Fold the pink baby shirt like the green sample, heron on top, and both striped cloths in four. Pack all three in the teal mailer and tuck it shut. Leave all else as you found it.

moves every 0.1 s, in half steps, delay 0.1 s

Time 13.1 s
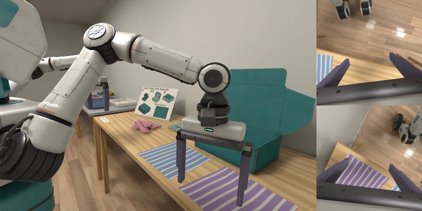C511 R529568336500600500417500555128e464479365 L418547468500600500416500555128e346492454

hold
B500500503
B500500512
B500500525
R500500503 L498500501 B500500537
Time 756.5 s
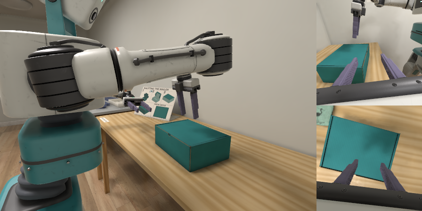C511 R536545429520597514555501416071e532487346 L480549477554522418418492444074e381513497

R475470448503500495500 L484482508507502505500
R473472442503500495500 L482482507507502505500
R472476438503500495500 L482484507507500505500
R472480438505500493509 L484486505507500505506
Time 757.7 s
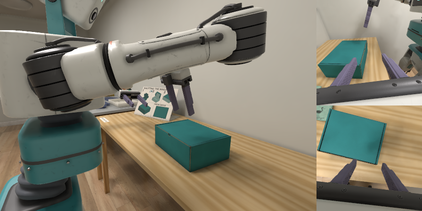C511 R526537409528594519554501416080e535482328 L475544479552531420418491443080e376508497

hold
hold
hold
hold
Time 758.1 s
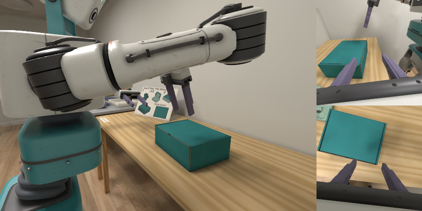C511 R526537409528594519554501416080e535482328 L475544479552531420418491443080e376508497

hold
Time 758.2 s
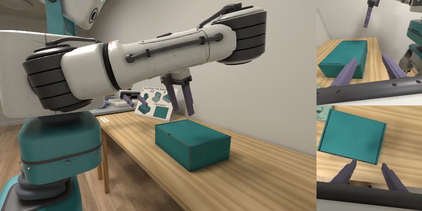C511 R526537409528594519554501416080e535482328 L475544479552531420418491443080e376508497

hold
hold
hold
hold
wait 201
done
